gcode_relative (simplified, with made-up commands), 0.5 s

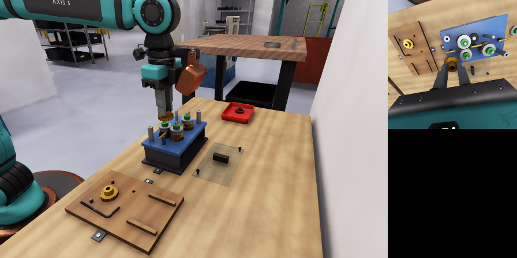R 714 136 190, 0 -1 -100, 9 100 -1, 23. Camera 952 -309 412, -29 82 -49, 94 33 0

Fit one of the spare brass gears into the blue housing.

G91 G1 X-16.3 Y88.5 Z-12.2 A0.0 B0.0 C0.0 S18.2
